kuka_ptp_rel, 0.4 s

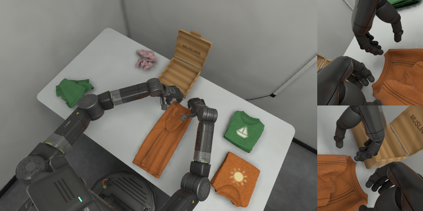R joints 70 14 -40 57 56 -70 -21, 687 -102 68, 0 0 -100, 72 70 0, 36, tips 15 21 124, 21 72 125, 4 72 125, -13 73 121, -28 75 109. L joints 82 12 -72 56 68 -56 1, 680 9 66, -1 0 -100, -77 64 0, 36, tips 15 -21 124, 21 -72 126, 4 -72 125, -12 -73 122, -28 -75 109. Torso joints 190. Base. Camera 248 -186 1072, 33 23 -91, 55 -83 -1

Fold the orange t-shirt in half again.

R: PTP_REL {A1 -0.54, A2 -0.29, A3 -0.04, A4 -0.86, A5 -0.13, A6 0.97, A7 -0.67}
R: GRIP(36.0)
L: PTP_REL {A1 -0.72, A2 -0.46, A3 -0.10, A4 -0.83, A5 -0.32, A6 0.84, A7 -0.39}
L: GRIP(35.8)
